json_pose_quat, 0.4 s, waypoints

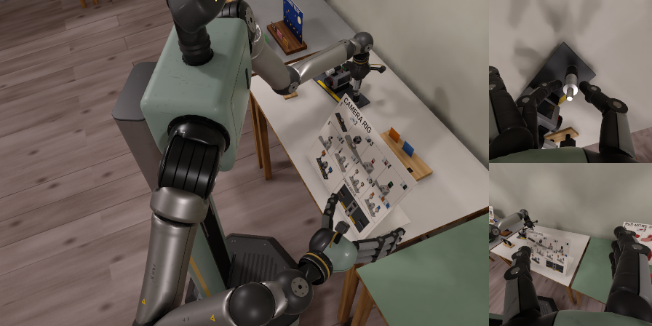R 418 -239 1309, 55 80 -23, 82 -57 0, 126, tips 0 -75 145, 23 74 147, 0 74 147, -23 74 147. L 450 625 874, 3 5 -100, -22 -97 -5, 27, tips 0 23 145, 23 -103 129, 0 -21 146, -23 -103 129. Base. Camera 329 -685 2082, -18 58 -79, 98 16 -11
{"right": {"position": [0.418, -0.239, 1.309], "rotation": [0.291, -0.694, -0.362, -0.550], "gripper": 0.126, "thumb": [0.000, -0.075, 0.145], "index": [0.023, 0.074, 0.147], "middle": [0.000, 0.074, 0.147], "ring": [-0.023, 0.074, 0.147]}, "left": {"position": [0.450, 0.625, 0.874], "rotation": [0.025, -0.993, 0.112, -0.011], "gripper": 0.027, "thumb": [0.000, 0.023, 0.145], "index": [0.023, -0.103, 0.129], "middle": [0.000, -0.021, 0.146], "ring": [-0.023, -0.103, 0.129]}, "base": [0.000, 0.000, 0.000]}

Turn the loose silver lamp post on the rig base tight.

{"left": {"position": [0.451, 0.625, 0.874], "rotation": [0.023, -0.969, 0.244, -0.013], "gripper": 0.009, "thumb": [0.000, 0.012, 0.142], "index": [0.023, -0.101, 0.131], "middle": [0.000, -0.007, 0.142], "ring": [-0.023, -0.100, 0.131]}}
